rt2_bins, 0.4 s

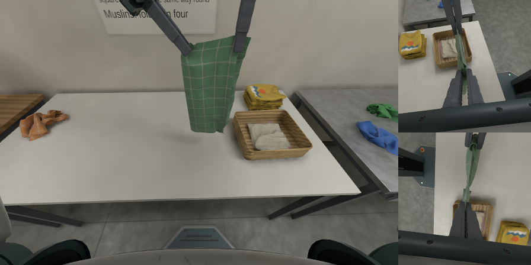R 540 -102 455, -6 4 -100, 100 -1 -6, 2. L 540 36 450, -7 -65 -76, -100 4 6, 10. Base. Head 0 49. Camera 134 1 576, 66 0 -75, 0 -100 0

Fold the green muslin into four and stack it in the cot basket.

0 128 127 128 128 128 128 253 128 127 128 128 128 128 254 129 28 128 128 128
